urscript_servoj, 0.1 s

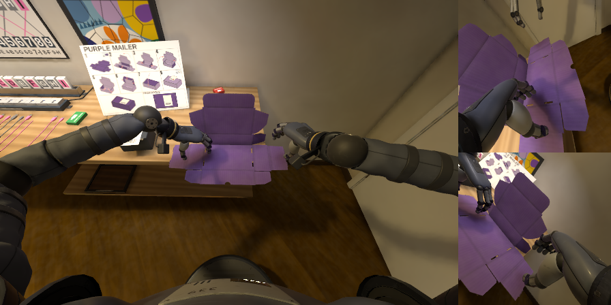R joints 71 67 -86 133 27 -49 63, 495 -174 926, 30 12 -95, 87 37 32, 58, tips 15 10 124, 21 82 125, 4 83 125, -12 85 122, -27 87 109. L joints 64 48 -76 101 84 -52 -21, 520 123 851, 1 -1 -100, -38 93 -1, 76, tips 15 -1 124, 21 -92 125, 4 -92 125, -12 -93 122, -28 -94 107. Torso joints 659. Base. Head 0 52. Camera 125 0 1363, 62 0 -79, 0 -100 0
servoj([1.2344, 1.1744, -1.5056, 2.3141, 0.4719, -0.8632, 1.1046]) # right
rq_move(102) # right
set_thumb([0.015, 0.010, 0.124]) # right
set_index([0.021, 0.082, 0.125]) # right
set_middle([0.004, 0.083, 0.125]) # right
set_ring([-0.012, 0.085, 0.122]) # right
set_little([-0.027, 0.087, 0.109]) # right
servoj([1.1253, 0.8377, -1.3291, 1.7690, 1.4718, -0.9056, -0.3625]) # left
rq_move(54) # left
set_thumb([0.015, -0.001, 0.124]) # left
set_index([0.021, -0.092, 0.125]) # left
set_middle([0.004, -0.092, 0.125]) # left
set_ring([-0.012, -0.093, 0.122]) # left
set_little([-0.028, -0.094, 0.107]) # left
set_torso([0.659])
set_base([0.000, 0.000, 0.0000])
set_head([0.0012, 0.9080])

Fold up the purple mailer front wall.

servoj([1.0884, 1.1262, -1.5051, 2.3953, 0.1777, -0.9619, 1.2844]) # right
rq_move(95) # right
set_thumb([0.015, 0.009, 0.124]) # right
set_index([0.021, 0.084, 0.125]) # right
set_middle([0.004, 0.085, 0.125]) # right
set_ring([-0.012, 0.086, 0.122]) # right
set_little([-0.027, 0.088, 0.109]) # right
servoj([1.1339, 0.7319, -1.3277, 1.6526, 1.5585, -0.9538, -0.5788]) # left
set_little([-0.027, -0.094, 0.108]) # left
set_base([0.000, 0.000, -0.0004])
set_head([-0.0010, 0.9076])
